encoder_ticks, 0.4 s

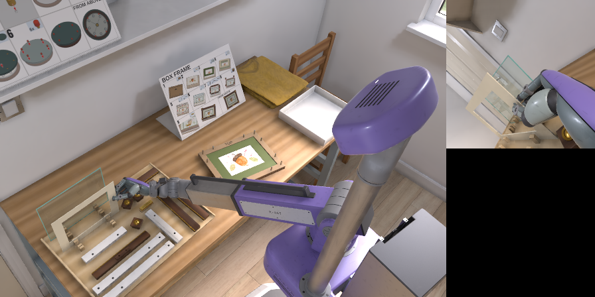R joints -23 62 196 123 -52 -48, 666 454 110, -20 98 0, 97 20 14, 0, tips 16 42 121, 22 54 121, 5 53 122, -12 51 119, -27 50 106. Torso joints 697. Base. Camera -267 744 1390, 52 -44 -73, -59 -80 6
1784,2754,196,3445,1459,1498,0,16,42,121,22,54,121,5,53,122,-12,51,119,-27,50,106,697,0,0,2048

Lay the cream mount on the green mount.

1784,2769,190,3463,1447,1489,0,20,75,101,19,35,112,5,43,117,-12,49,117,-27,50,106,697,0,0,2048
